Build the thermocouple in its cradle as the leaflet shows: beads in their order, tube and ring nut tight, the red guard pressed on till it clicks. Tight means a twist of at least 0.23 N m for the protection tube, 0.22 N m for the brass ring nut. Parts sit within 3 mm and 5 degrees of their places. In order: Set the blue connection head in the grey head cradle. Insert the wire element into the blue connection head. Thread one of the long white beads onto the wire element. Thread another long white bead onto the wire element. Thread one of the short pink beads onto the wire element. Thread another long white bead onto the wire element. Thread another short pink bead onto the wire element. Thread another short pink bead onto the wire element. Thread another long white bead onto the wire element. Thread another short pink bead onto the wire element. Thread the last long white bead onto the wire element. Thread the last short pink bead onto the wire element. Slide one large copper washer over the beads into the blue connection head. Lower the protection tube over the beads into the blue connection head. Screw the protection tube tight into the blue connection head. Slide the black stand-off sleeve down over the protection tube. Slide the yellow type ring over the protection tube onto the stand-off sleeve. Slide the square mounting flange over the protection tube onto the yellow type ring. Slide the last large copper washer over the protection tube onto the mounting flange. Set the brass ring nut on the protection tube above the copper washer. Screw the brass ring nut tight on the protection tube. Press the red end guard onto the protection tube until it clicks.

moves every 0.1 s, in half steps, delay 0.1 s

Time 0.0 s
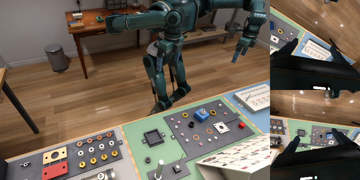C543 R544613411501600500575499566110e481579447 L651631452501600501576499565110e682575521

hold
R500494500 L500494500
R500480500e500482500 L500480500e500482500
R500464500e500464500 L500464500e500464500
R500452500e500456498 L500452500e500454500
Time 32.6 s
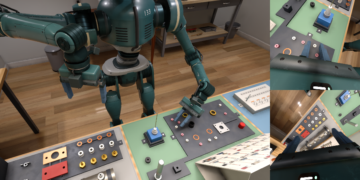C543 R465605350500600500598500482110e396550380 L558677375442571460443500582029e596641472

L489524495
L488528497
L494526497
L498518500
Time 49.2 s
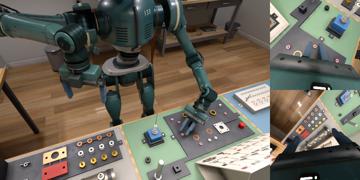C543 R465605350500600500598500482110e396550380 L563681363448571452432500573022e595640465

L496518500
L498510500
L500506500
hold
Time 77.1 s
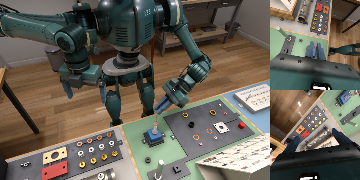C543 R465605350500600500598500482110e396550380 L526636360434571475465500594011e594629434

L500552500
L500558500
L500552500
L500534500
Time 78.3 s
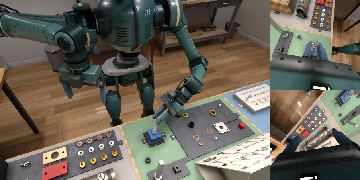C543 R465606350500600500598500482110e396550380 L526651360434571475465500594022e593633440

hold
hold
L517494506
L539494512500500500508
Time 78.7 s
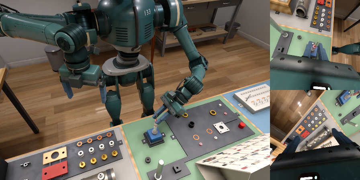C543 R465605350500600500598500482110e396550380 L526651360434571475465500594022e593633440

L565506511500492500500e526500535
L582518505500484500500e527502547
L593530500500478500500e528500551
L601536495500474500500e528498551
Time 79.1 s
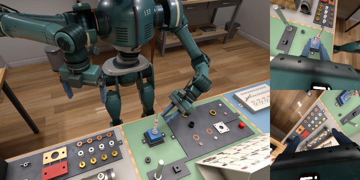C543 R465605350500600500598500482110e396550380 L538652362435571472460500592030e598633446

L603540495500472500500e525498549
L601540495500474500500e519498544
L601540495500474500500
L601540493500472500500
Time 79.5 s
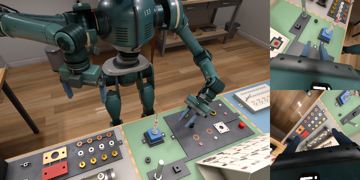C543 R465606350500600500598500482110e396550380 L560661361442571460443500582030e604632457

L603540495500472500500
L603538495500472500500
L603540495500472498500
L599538495500474498500
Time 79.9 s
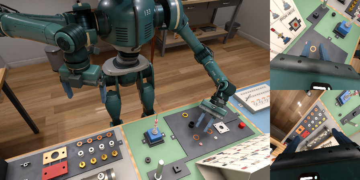C543 R465605350500600500598500482110e396550380 L583669360451571449427499568030e606631463

L585532497500478500500
L563524497500482500500
L538516498498488500500
L520508498
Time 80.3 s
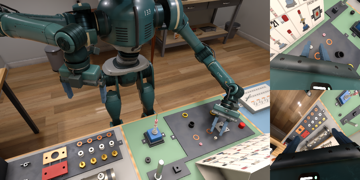C543 R465605350500600500598500482110e396550380 L601677359460571441417499555030e607630464

L510504499500498498500
hold
hold
L500500500
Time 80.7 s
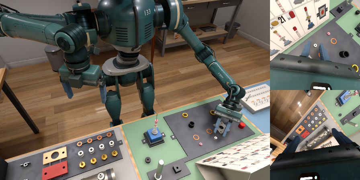C543 R465605350500600500598500482110e396550380 L604678359463571440415500553030e607630464

hold
hold
L492512495500500500492
L487522490
L487526490
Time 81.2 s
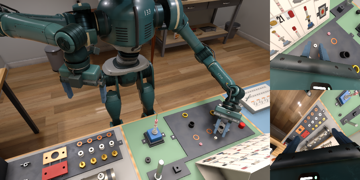C543 R465605350500600500598500482110e396550380 L603680358462571440415500553023e607631464

L492524495
L496518498
L500512500
L500506500
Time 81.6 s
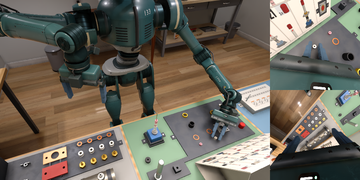C543 R465605350500600500598500482110e396550380 L601684357463571440415500553022e605632462

L500504500
L500502500
hold
L500500500500500500486
hold
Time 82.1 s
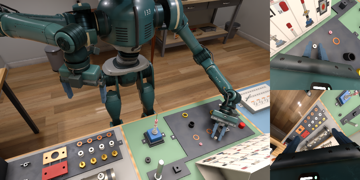C543 R465605350500600500598500482110e396550380 L601685357463571440415500553022e604633462

hold
hold
hold
L500498500500500500495
hold
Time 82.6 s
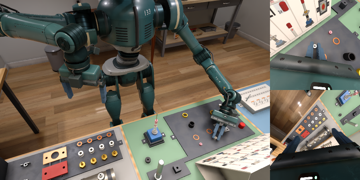C543 R465605350500600500598500482110e396550380 L601685357463571440415500553012e604633462

L500500500
hold
L500498500
L498480500e500500504
L496460500
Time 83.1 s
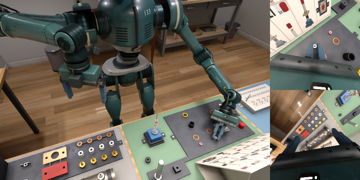C543 R465605350500600500598500482110e396550380 L601684357463571440415500553012e604633462

L480442502500504500500
L461432506500510502500
L437432509500520502500
L420436509500528500500
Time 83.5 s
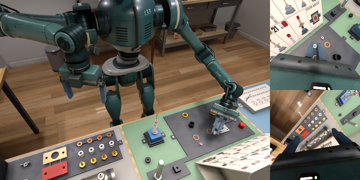C543 R465605350500600500598500482110e396550380 L595671358459571442418500557012e607631464

L410438510502530500500
L408438512502530500500
L408438512500530500500
L408438512500528502500
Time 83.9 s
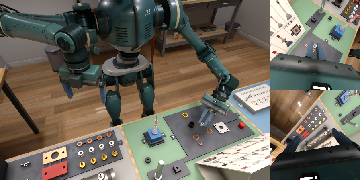C543 R465606350500600500598500482110e396550380 L576657360448571452433500574012e609628462

L408438512500528502500e490500463
L408438512500530502500
L410438512500530500500
L412440510500530500500
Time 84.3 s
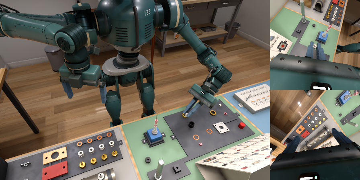C543 R465606350500600500598500482110e396550380 L557644363439571464450500587012e607628454

L415452505502526500500
L418466497502518500500
L429480490500510502500
L441490487
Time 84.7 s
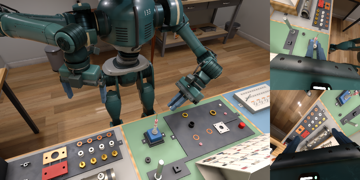C543 R465606350500600500598500482110e396550380 L538634364434571476465500594012e603626442

L461498488
L479502492
L492502497
L496500500
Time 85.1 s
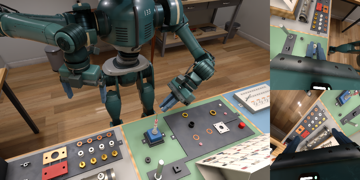C543 R465605350500600500598500482110e396550380 L531634362433571476466500594012e599626436

hold
hold
hold
L488504497
L476506495
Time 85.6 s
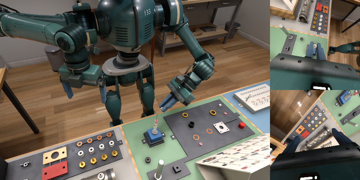C543 R465605350500600500598500482110e396550380 L531634362433570476466500594012e598626436

L476508495e481508490
L484508496
L492512499
L500516500
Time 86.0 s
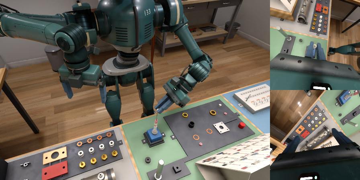C543 R464605350500600500598500482110e396550380 L526635361433570476466500594012e595628435

L502530500
L500542500
L500548500
L500544500
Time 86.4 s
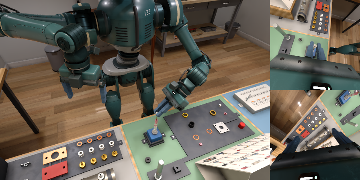C543 R465606350500600500598500482110e396550380 L526641361433570476466500594012e595630437

L500530500500500498500
L500518500
L500508500
L500504500500500500510
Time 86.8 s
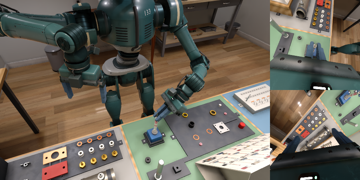C543 R465605350500600500598500482110e396550380 L526648361434571476466500594012e594632439

hold
hold
hold
hold
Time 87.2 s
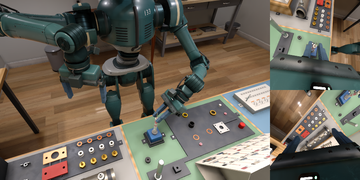C543 R465605350500600500598500482110e396550380 L526649361434571476466500594022e594632439

hold
hold
hold
hold
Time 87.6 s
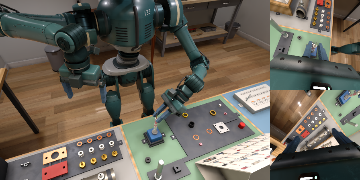C543 R465605350500600500598500482110e396550380 L526649361434571476466500594022e594632439

hold
L515496506
L535494510500498500508
L556506506500492500500
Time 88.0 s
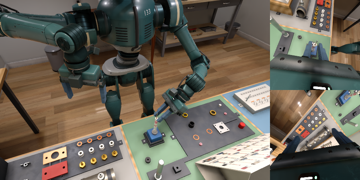C543 R464606350500600500598500482110e396550380 L528648361434571476466500594022e595631439

L571522498500482500500
L580538489500474500500e519508546
L587548481500470500500e513512546
L589554480500466500500
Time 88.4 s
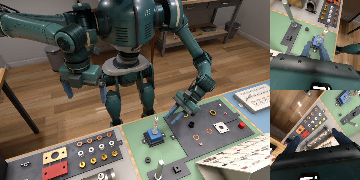C543 R465606350500600500598500482110e396550380 L544654360438571466452500588030e600632447

L589554480500466500500
L591554480500466500500
L591554478498466500500
L589552480498466500500
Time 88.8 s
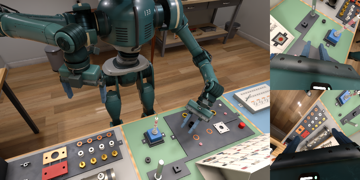C543 R465605350500600500598500482110e396550380 L563666355448571452432499573030e602633455

L587548481500468500500
L570540486500474498500
L549530489500480498500
L529518493500488500500
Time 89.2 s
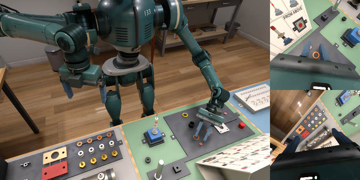C543 R465605350500600500598500482110e396550380 L580676352460571442418500557030e602634459

L517510496500494500500
hold
L502502498500498500500
hold
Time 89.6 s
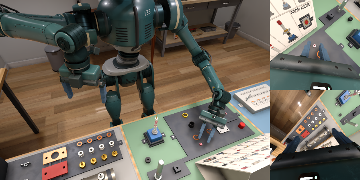C543 R465605350500600500598500482110e396550380 L583678351462571440415500553030e602634459

hold
hold
L494512495500500500492
L491522491
L491526491
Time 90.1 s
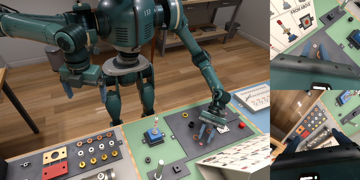C543 R465605350500600500598500482110e396550380 L583679351462571440415500553029e601635459

L493524493
L496518496
L500510498
L500506500
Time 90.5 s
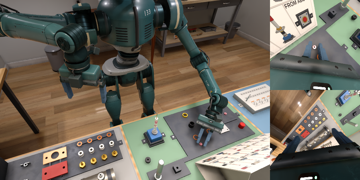C543 R465605350500600500598500482110e396550380 L581684349462571440415500553022e599636457

hold
hold
L500500500500500500486
hold
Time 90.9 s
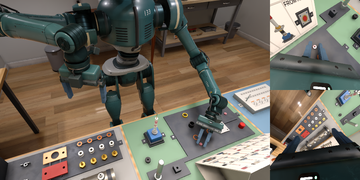C543 R465605350500600500598500482110e396550380 L581684349462571440415500553022e599636457

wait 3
L500500500500500500496
hold
hold
L500480500
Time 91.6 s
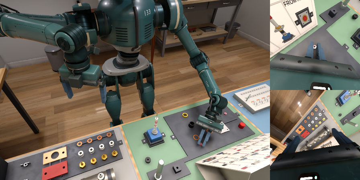C543 R465605350500600500598500482110e396550380 L581684349462571440415500553011e599636457

L498458502
L487438507500506500500e511490505
L471430511500512500500
L452426517500522500500
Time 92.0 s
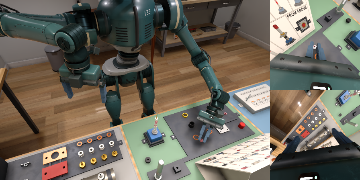C543 R465605350500600500598500482110e396550380 L579674350461571441417500555011e601635457

L437428523500530500500
L426426528500536500500
L424424530500538500500
L424424530502536500500
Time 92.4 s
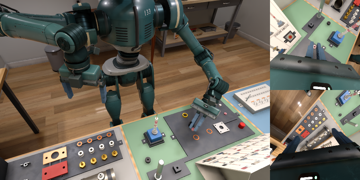C543 R465606350500600500598500482110e396550380 L565658355449571451431501572011e604631456

L424424530502536500500
L426426528500536502500
L426428528500536502500
L427442520500530500500
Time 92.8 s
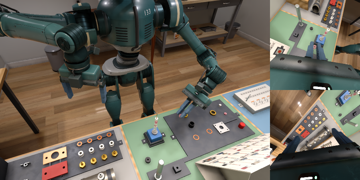C543 R465606350500600500598500482110e396550380 L550642362438571466453500588011e605627449

L433460509500522500500
L436476497502514502500e471504456
L443488488
L459496487500500500500
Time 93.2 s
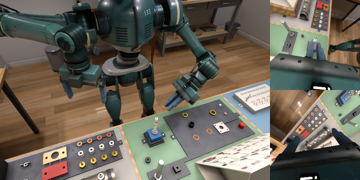C543 R465606350500600500598500482110e396550380 L535634363433571476466499594011e601626440

L479500492
L490502497
hold
hold
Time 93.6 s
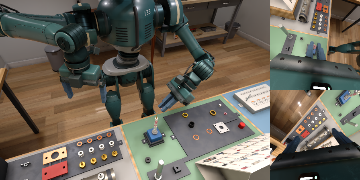C543 R465605350500600500598500482110e396550380 L530634362434571476466500594011e598626436

hold
L500500500
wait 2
L485502494
L473504491
L477508493
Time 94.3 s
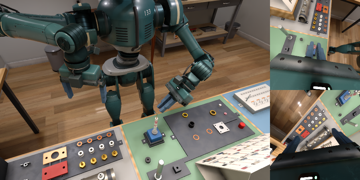C543 R465605350500600500598500482110e396550380 L528634361434571476466500594011e597627435

L486510496
L496514500
L500520500
L500534500
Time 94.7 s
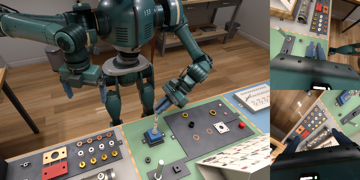C543 R465605350500600500598500482110e396550380 L526637360434571476466500594011e595627434

L500544500
L500538500
L500524500
L500510500
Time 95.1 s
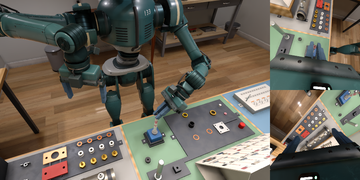C543 R465605350500600500598500482110e396550380 L526645360433571476466500594011e595630437

L502504500500500500510
hold
hold
hold
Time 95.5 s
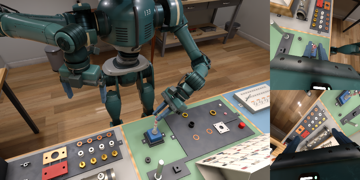C543 R465605350500600500598500482110e396550380 L526645360433571476466500594021e595630437

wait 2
L517496506
L538494516500500500508
L565504529500498500500
L584516542500494500500e541500569
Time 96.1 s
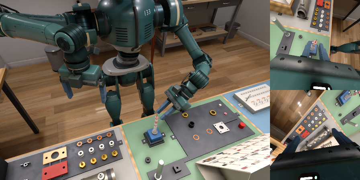C543 R464606350500600500598500482110e396550380 L531645363434571476466500594030e597630440

L591526546500494500500
L591532548500494500500
L593532547500494500500
L593532547500492500500
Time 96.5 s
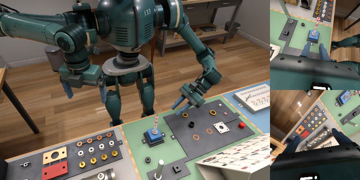C543 R465606350500600500598500482110e396550380 L551651373435571472461500592029e607629456

L593532547500492500500
L591532548500494500500
L591532546500494500500
L593534547500492498500e515476560
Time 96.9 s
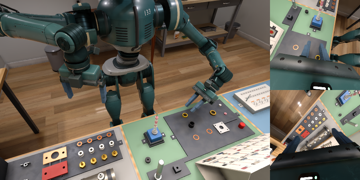C543 R465605350500600500598500482110e396550380 L572658383436570469456500590029e614624473

L593532547500492498500e510478555
L591532548500494500500
L593532549500494500500
L593534547500492500500
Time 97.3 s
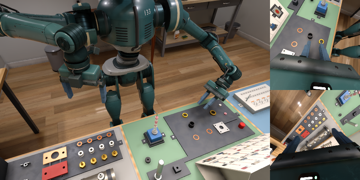C543 R465605350500600500598500482110e396550380 L592665393438570465451500587029e617618485

L591532546500492500500
L593532547502494500500
L593532547502494498500
L592532544500492498500
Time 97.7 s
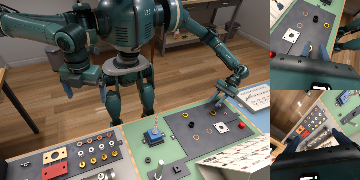C543 R465605350500600500598500482110e396550380 L612672403440570462447500585029e618615491

L576526539500494500500
L559522533500496500500
L538514520
L521508510500498498500
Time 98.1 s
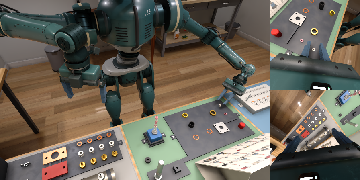C543 R465605350500600500598500482110e396550380 L628677411441570460443500582029e618614491

L510504503
L506502503
hold
hold
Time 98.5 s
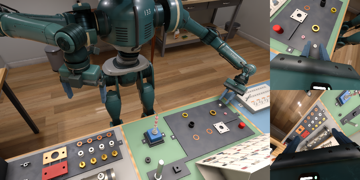C543 R465605350500600500598500482110e396550380 L630678412442571459443500582029e618614490

hold
L492512497500500500492
L486522496
L488526497
L492524497
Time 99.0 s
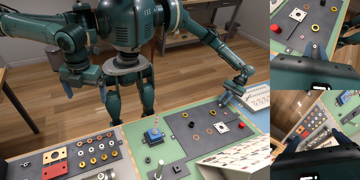C543 R465605350500600500598500482110e396550380 L628680412442571459443500582021e617616490

L496518498
L500510500
L500506500
hold
